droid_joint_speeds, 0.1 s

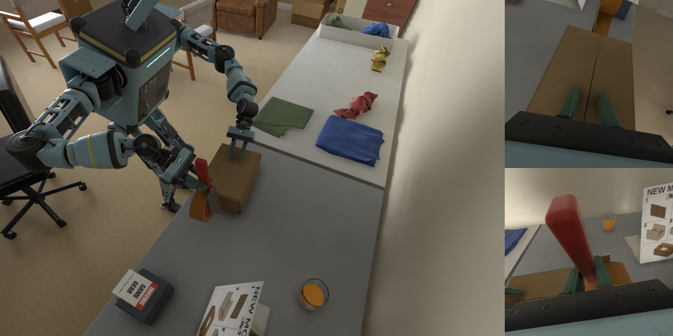R joints 98 85 -78 117 42 -42 51, 569 -453 258, 87 -3 -49, 0 -100 7, 22. L joints 104 -7 -99 47 125 -43 -52, 572 -202 120, 1 -73 -69, -100 -2 1, 34. Torso joints 441. Base. Camera 837 -845 905, -18 60 -78, 95 32 3

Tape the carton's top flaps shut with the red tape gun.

[-0.01, 0.01, -0.02, -0.02, 0.02, 0.05, -0.02, 1.00, 0.00, 0.01, 0.00, 0.01, 0.00, 0.00, 0.00, 0.69, 0.000, 0.000, 0.000, 0.00]
